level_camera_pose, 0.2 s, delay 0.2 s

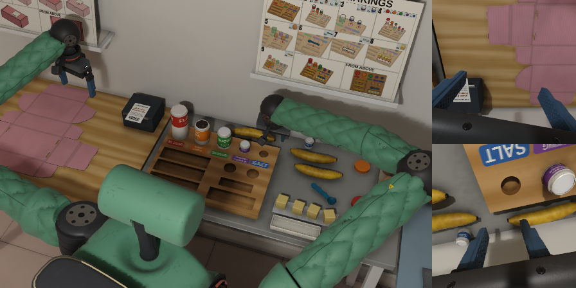R 205 1266 1223, 10 93 35, -95 -1 30, 48. L -446 1115 1298, 0 100 0, -85 0 52, 110. Camera 1359, 0 73 68, 100 -1 0
R551816556510593535405499530048 L389779574500600500415500552110

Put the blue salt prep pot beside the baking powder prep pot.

R575820559514588546404500529048
